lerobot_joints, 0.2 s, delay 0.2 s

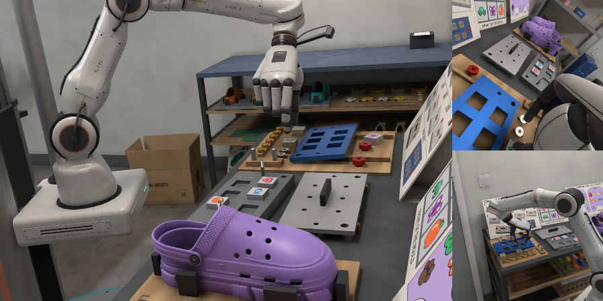R joints -13 25 82 -70 117 89, 608 1 883, 1 -1 -100, -36 -93 1, 24, tips 21 35 177, 22 99 178, 9 62 105, -14 57 94, -30 55 85. Torso joints 333. Base. Camera 482 -1199 1224, -4 95 -31, 99 0 -11
{"j1.pos": -13.2, "j2.pos": 25.0, "j3.pos": 82.1, "j4.pos": -69.6, "j5.pos": 116.8, "j6.pos": 89.0, "grip.pos": 18, "thumb_x.pos": 21.4, "thumb_y.pos": 34.8, "thumb_z.pos": 176.8, "index_x.pos": 21.6, "index_y.pos": 98.7, "index_z.pos": 178.3, "middle_x.pos": 9.2, "middle_y.pos": 61.8, "middle_z.pos": 104.9, "ring_x.pos": -13.9, "ring_y.pos": 56.7, "ring_z.pos": 93.6, "little_x.pos": -30.0, "little_y.pos": 55.2, "little_z.pos": 84.8, "t1.pos": 333.3, "forward.pos": 0.0, "left.pos": 0.0, "turn_left.pos": 0.0}

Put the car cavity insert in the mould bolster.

{"j1.pos": -14.8, "j2.pos": 27.7, "j3.pos": 81.5, "j4.pos": -67.2, "j5.pos": 114.6, "j6.pos": 92.2, "grip.pos": 17, "thumb_x.pos": 21.4, "thumb_y.pos": 35.1, "thumb_z.pos": 176.8, "index_x.pos": 21.3, "index_y.pos": 98.9, "index_z.pos": 178.1, "middle_x.pos": 9.2, "middle_y.pos": 62.0, "middle_z.pos": 105.2, "ring_x.pos": -13.9, "ring_y.pos": 56.7, "ring_z.pos": 93.5, "little_x.pos": -29.6, "little_y.pos": 55.1, "little_z.pos": 84.9, "t1.pos": 333.3, "forward.pos": 0.0, "left.pos": -0.2, "turn_left.pos": 0.0}
